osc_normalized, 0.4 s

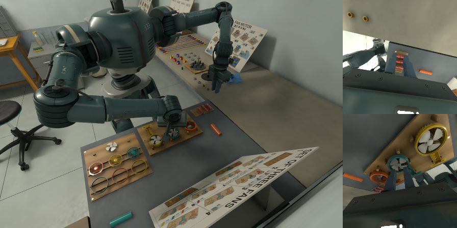R 379 -38 52, -26 27 -92, -70 -71 -1, 20. L 361 284 91, 0 -1 -100, 97 -25 0, 19. Base. Camera 730 -356 592, -54 48 -69, 67 74 -2

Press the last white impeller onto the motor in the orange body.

[-0.195, -0.366, 0.079, 0.000, -0.003, 0.012, 0.64, 0.000, 0.000, 0.000, 0.000, 0.000, 0.000, 0.66, 0.000, 0.000, 0.000]
